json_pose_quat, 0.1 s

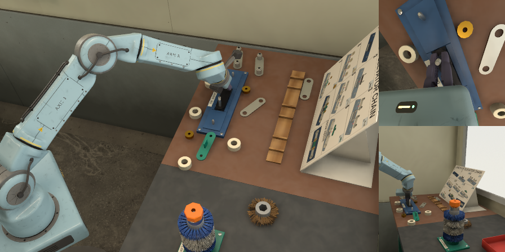R 778 68 41, 44 22 -87, 46 -89 1, 7. Base. Camera 245 -832 1056, 26 61 -75, 87 -49 -10
{"arm": {"position": [0.778, 0.068, 0.041], "rotation": [0.057, -0.940, -0.230, -0.247], "gripper": 0.007}, "base": [0.000, 0.000, 0.000]}

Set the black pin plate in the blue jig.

{"arm": {"position": [0.778, 0.068, 0.035], "rotation": [0.058, -0.940, -0.231, -0.245], "gripper": 0.000}}
